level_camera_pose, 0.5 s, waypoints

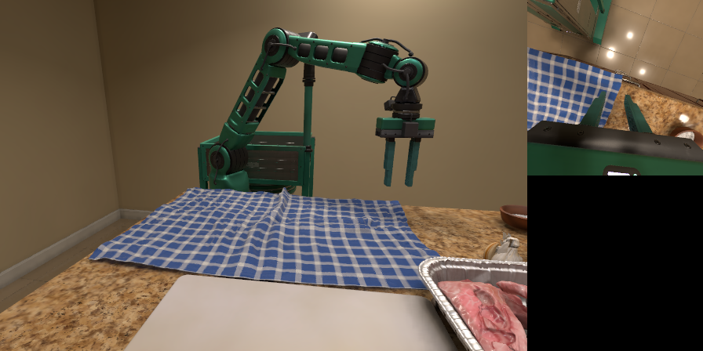R 356 224 805, 0 100 0, 100 0 -4, 44. Camera 1207, 0 25 97, 100 0 0
R589556451500600500600500496044

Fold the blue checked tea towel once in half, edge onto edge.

R583565454499600500598501481044
